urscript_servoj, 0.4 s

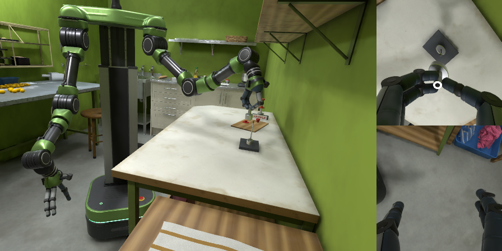R joints 10 24 45 13 -95 -6, 563 -246 585, 29 20 -94, 95 -21 24, 126, tips 0 -75 146, 12 74 147, -12 74 147. L joints 35 51 76 16 -91 158, 647 584 1036, -3 0 -100, 99 13 -3, 3, tips 0 12 130, 12 -9 131, -12 -8 131. Torso joints 557. Base. Camera 1463 39 1236, -91 28 -30, 28 96 7
servoj([0.1753, 0.4143, 0.7903, 0.2208, -1.6601, -0.1077]) # right
rq_move(0) # right
set_thumb([0.000, -0.075, 0.146]) # right
set_index([0.012, 0.074, 0.147]) # right
set_middle([-0.012, 0.074, 0.147]) # right
servoj([0.6136, 0.8876, 1.3182, 0.2863, -1.5929, 2.7573]) # left
rq_move(248) # left
set_thumb([0.000, 0.012, 0.130]) # left
set_index([0.012, -0.009, 0.131]) # left
set_middle([-0.012, -0.008, 0.131]) # left
set_torso([0.557])
set_base([0.000, 0.000, 0.0000])

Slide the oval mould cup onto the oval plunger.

servoj([0.6436, 0.9111, 1.2446, 0.2964, -1.5616, 2.6892]) # left
rq_move(255) # left
set_thumb([0.000, 0.010, 0.129]) # left
set_index([0.012, -0.008, 0.130]) # left
set_middle([-0.012, -0.007, 0.130]) # left
set_base([0.000, 0.000, -0.0002])
